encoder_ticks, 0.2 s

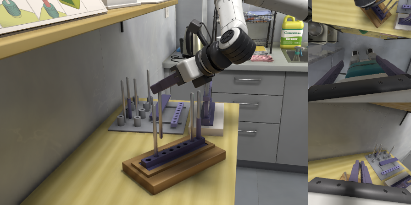R joints 109 10 -115 99 -122 103 -52, 571 -152 235, 64 -57 -51, -66 -75 0, 8. L joints 121 18 -73 123 -51 94 -68, 210 35 327, 0 0 -100, 0 -100 0, 128. Torso joints 389. Camera 600 649 493, -2 -94 -35, -100 4 -4
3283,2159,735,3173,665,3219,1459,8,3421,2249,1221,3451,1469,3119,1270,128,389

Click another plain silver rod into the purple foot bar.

3301,2100,721,3139,710,3206,1478,0,3421,2250,1221,3452,1468,3118,1271,128,389
